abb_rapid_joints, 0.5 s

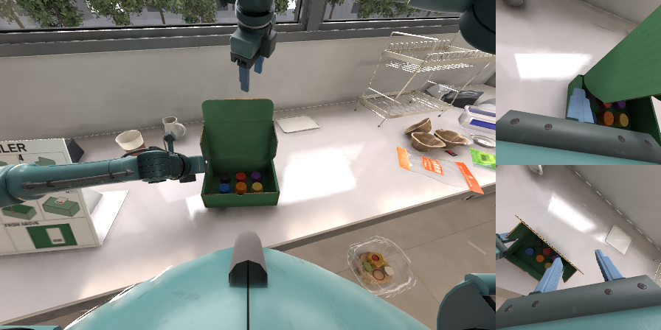R joints 123 9 -104 70 103 -80 -3, 571 -10 1177, 42 2 -91, 80 -48 36, 62. L joints 75 55 -94 123 32 -56 86, 495 150 921, 67 -24 -70, -9 -97 25, 0. Torso joints 395. Base. Head 0 46. Camera 108 0 1324, 70 0 -72, 0 -100 0
T_ROB_R: MoveAbsJ [122.9,8.7,-104.3,69.6,102.6,-79.9,-2.5], vmax, fine, tool0;
T_ROB_R: g_MoveTo 62.0;
T_ROB_L: MoveAbsJ [74.6,55.0,-93.9,123.3,32.0,-56.1,86.4], vmax, fine, tool0;
T_ROB_L: g_MoveTo 0.0;
Set_torso [395.1];
Set_base [0.0,0.0,0.0];
Set_head [0.0,45.8];

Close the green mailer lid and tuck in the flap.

T_ROB_R: MoveAbsJ [118.5,7.1,-106.5,66.3,100.0,-75.9,-3.9], vmax, fine, tool0;
T_ROB_L: MoveAbsJ [74.1,54.4,-94.6,122.0,32.6,-56.0,86.0], vmax, fine, tool0;
T_ROB_L: g_MoveTo 0.1;
Set_torso [393.8];
Set_base [0.1,0.1,0.0];
